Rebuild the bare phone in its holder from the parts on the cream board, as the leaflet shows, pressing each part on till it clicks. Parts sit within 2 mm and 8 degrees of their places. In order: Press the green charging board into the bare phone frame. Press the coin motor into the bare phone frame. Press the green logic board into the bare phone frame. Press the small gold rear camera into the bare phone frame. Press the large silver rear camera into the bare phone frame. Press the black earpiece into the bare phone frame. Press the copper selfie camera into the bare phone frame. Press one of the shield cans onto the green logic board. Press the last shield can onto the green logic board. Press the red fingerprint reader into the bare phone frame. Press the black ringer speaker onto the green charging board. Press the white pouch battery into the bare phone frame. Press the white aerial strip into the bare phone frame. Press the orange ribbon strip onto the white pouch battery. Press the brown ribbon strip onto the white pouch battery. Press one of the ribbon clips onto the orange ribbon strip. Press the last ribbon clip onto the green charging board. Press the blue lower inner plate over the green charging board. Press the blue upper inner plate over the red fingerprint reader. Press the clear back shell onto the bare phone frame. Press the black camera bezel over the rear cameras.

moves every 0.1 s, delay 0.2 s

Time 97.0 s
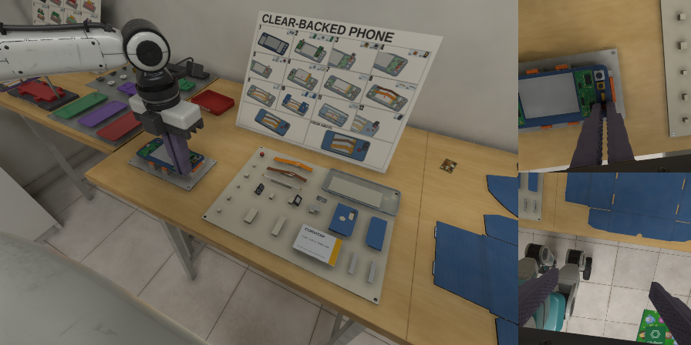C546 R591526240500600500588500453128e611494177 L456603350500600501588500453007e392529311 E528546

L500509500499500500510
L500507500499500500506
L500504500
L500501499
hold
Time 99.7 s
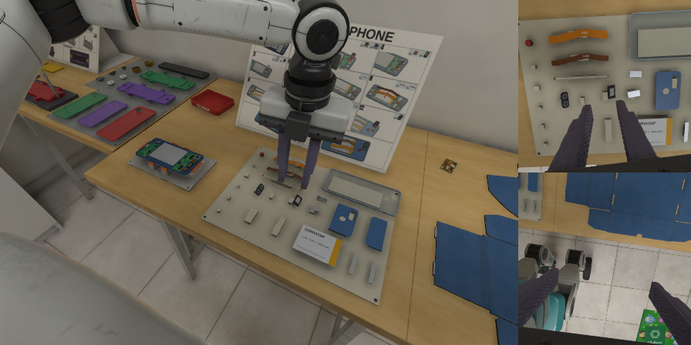C546 R591526240500600500588500453128e611494177 L520593330499600500593501463034e447514327 E528546

L513522497500499499500
L504518499
L500511500e501501500
Le499499500
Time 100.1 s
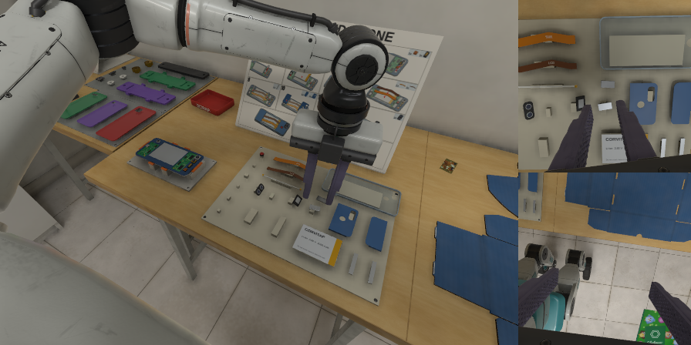C546 R591526240500600500588500453128e611494177 L528601327500600500594500465034e455519327 E528546

hold
hold
L500501500
hold
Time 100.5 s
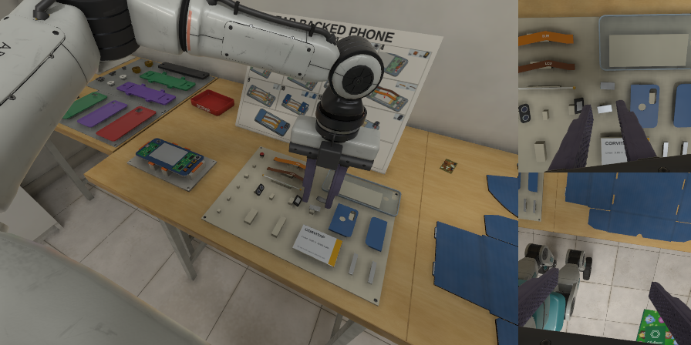C546 R591526240500600500588500453128e611494177 L528602328500600500594500465034e455518327 E528546

hold
L498503496500498500500
L497506491500497500500
L498508493
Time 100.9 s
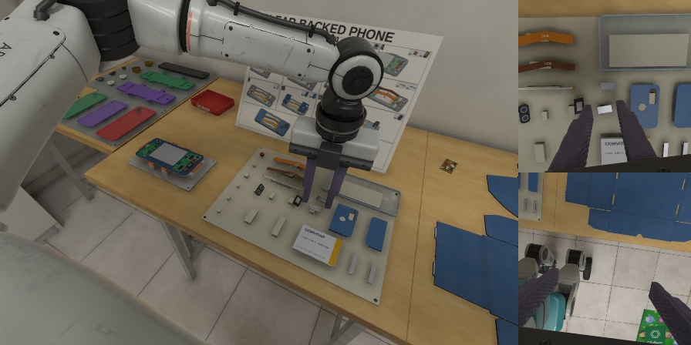C546 R591526240500600500588500453128e611494177 L528603327500600500594500466034e454519328 E528546

L499508498
L500507500
L500504500
L500502500
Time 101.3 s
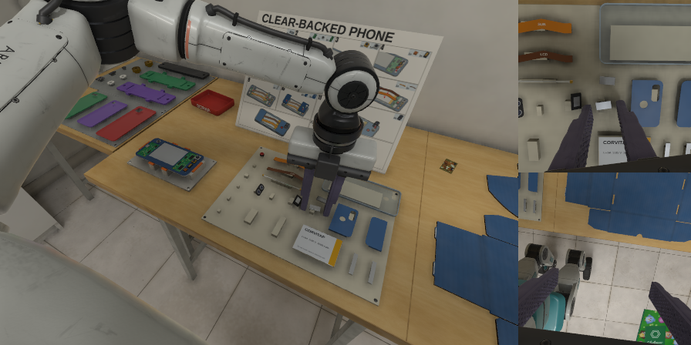C546 R591526240500600500588500453128e611494177 L527606325500600500595500468034e454520328 E528546

hold
hold
L500500500500500500466
hold
hold
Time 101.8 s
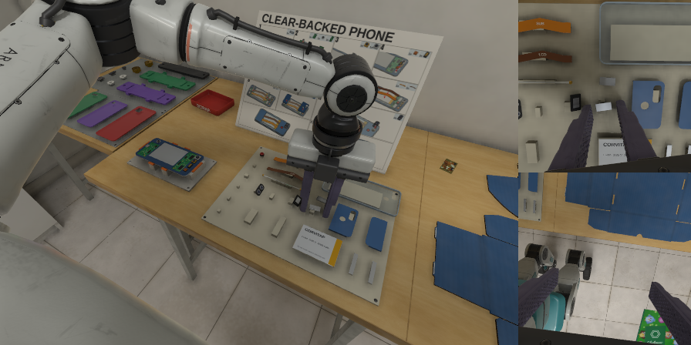C546 R591526240500600500588500453128e611494177 L527607325500600500595500468034e454520328 E528546

hold
hold
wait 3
L500495500500501500500
L500490500500503500500
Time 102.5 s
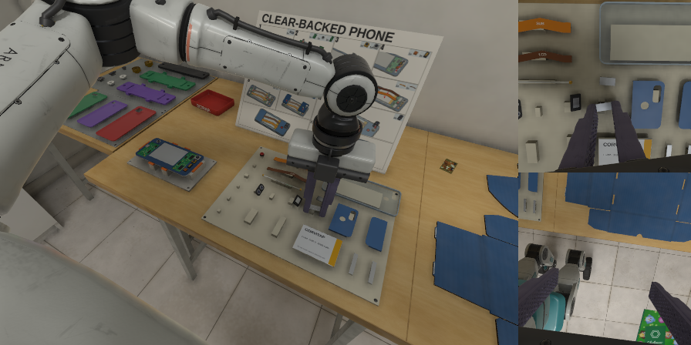C546 R591526240500600500588500453128e611494177 L527607325500600500595500468021e454520328 E528546

L499484501500509500500
L497480502500516500500
L492477504500518500500e490489498
L485477507500518501500
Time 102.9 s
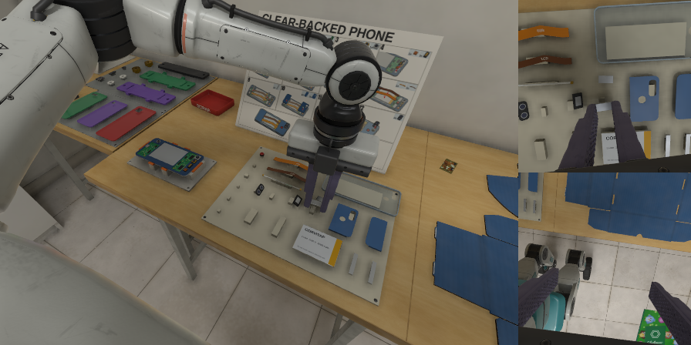C546 R591526240500600500588500453128e611494177 L527600325500600500589500455021e453518328 E528546

L476481513500519501500
L469487517500519500500
L465494519500518500500
L463498519500518501500e467504499
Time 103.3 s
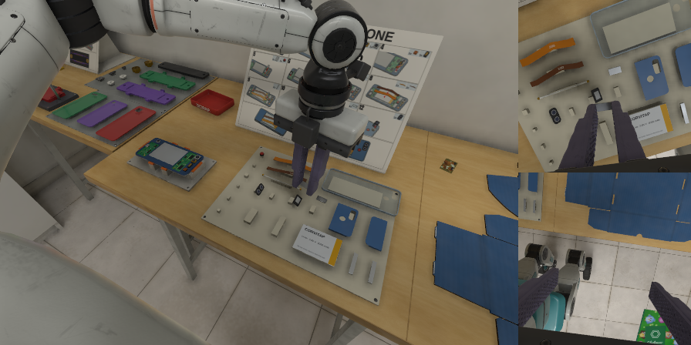C546 R591526240500600500588500453128e611494177 L517592331500600500573500432021e442515327 E528546

L463500519500518501500e467503497
L463500519500518500500e466504495
L463501520500519500500
L463500520500519501500
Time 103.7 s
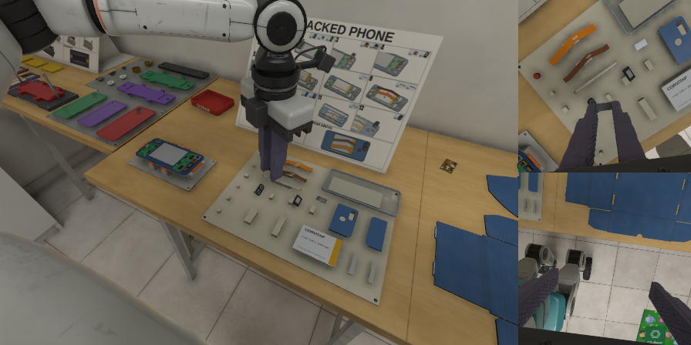C546 R591526240500600500588500453128e611494177 L501592339501600500552500414021e426518326 E528546

L464500520500518501500
L464500519500518501500
L463500519501518500500
L463500519501519500500e474506489
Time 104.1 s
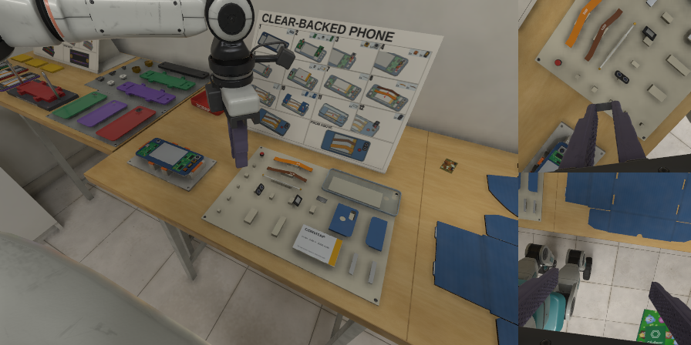C546 R591526240500600500588500453128e611494177 L484591348500600499526499403021e414521323 E528546

L463501519500519501500e477505489
L464501520500518501500e481504490
L467503519500518500500
L470505516501519500500
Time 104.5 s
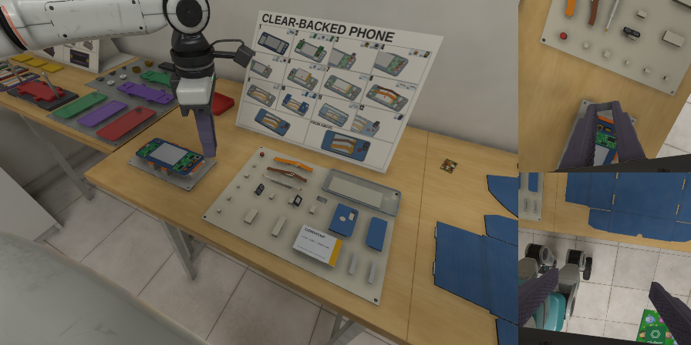C546 R591526240500600500588500453128e611494177 L470592355500600500501500400021e405524319 E528546

L476509512501519501500
L483512509500518501500
L491513505500518501500
L497511502500517500500
